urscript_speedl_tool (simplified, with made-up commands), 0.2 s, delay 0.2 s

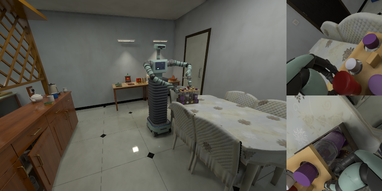R 547 466 1567, 95 0 32, -1 100 0, 2, tips 12 31 105, 17 45 106, 2 46 105. L 690 409 1584, 1 100 0, -2 0 100, 14, tips -1 -30 99, 20 -59 105, 4 -54 103. Base. Camera 675, -1 31 95, 100 4 0

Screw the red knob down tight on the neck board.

right: speedl(in_tool([0.000, 0.000, 0.000, 0.00, 0.00, 0.00]), a=5)
right: rq_move(255)
right: set_thumb([0.000, 0.000, 0.000])
right: set_index([0.000, 0.000, 0.000])
right: set_middle([0.000, 0.000, 0.000])
left: speedl(in_tool([0.002, -0.001, -0.001, 0.00, 0.00, 0.00]), a=5)
left: rq_move(255)
left: set_thumb([0.000, 0.004, 0.012])
left: set_index([0.000, 0.008, 0.003])
left: set_middle([-0.002, 0.013, 0.001])
set_base([0.000, 0.000, 0.00])
